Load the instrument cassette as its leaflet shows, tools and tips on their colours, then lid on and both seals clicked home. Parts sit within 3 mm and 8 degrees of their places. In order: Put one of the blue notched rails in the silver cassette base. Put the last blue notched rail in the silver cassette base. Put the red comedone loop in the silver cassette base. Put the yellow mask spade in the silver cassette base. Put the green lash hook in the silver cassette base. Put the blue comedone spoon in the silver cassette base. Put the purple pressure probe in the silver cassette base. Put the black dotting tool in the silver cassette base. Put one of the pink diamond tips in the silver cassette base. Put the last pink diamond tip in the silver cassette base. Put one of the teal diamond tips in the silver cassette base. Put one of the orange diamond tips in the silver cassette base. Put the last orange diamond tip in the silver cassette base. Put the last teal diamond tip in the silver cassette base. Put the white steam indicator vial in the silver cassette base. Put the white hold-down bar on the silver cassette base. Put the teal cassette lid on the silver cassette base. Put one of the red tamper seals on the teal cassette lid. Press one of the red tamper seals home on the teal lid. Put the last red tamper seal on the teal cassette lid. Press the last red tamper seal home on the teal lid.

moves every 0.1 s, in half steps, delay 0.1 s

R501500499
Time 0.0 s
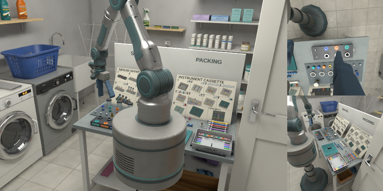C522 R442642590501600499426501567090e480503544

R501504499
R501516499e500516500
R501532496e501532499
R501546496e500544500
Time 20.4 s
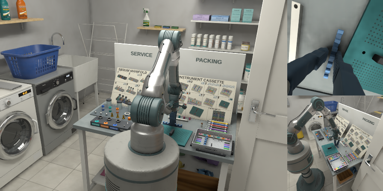C522 R554700606500600500465500406019e536553562

hold
hold
R499500499500500500489
hold
hold
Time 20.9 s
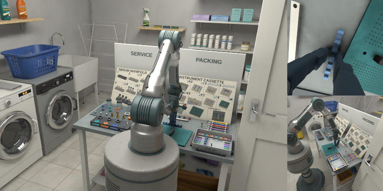C522 R554701606500600501465500406019e536553562

R500500497
hold
R500492497
R500480497
R503458494500502500500
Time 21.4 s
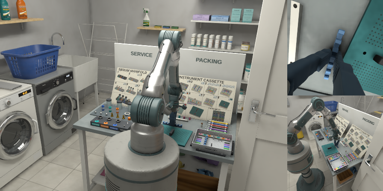C522 R554700606500600501465500406011e536553562

R509436490500508500500
R528422472500522500500
R548424449500536500500
R569448430499550501500
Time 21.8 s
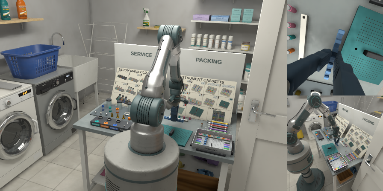C522 R557688604500600501458501409011e535544554

R581476417499560501500
R588496412497566500500
R588500412499566499500
R585502412499566499500
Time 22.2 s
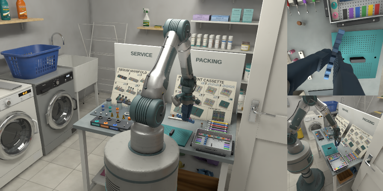C522 R573680588499600500424500435011e543538542

R586502411499566499500
R588502412497566500500
R588502412497566500500
R586504414499564499500
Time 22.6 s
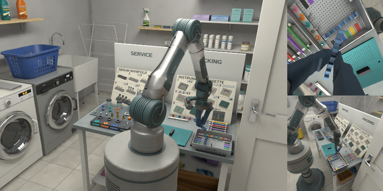C522 R591680569499600500403499478011e553537532

R585512415499564499500
R576532425499556499500
R561552439499546499500
R536556463499528499500
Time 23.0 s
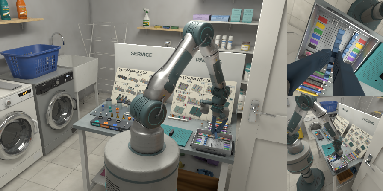C522 R608683552498600500403498523011e564540523

R515548484499512499500
R501528496
hold
hold
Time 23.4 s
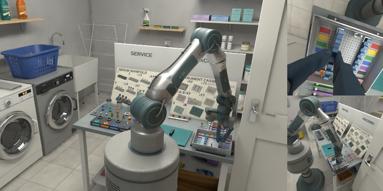C522 R613693547498600500407498536011e572546524

hold
hold
R499502501
hold
R497502500
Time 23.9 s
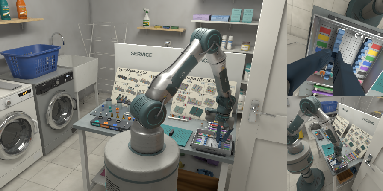C522 R613693547499600500406499535011e572546524

hold
hold
hold
R499510499500500497500
R497518497497500494500
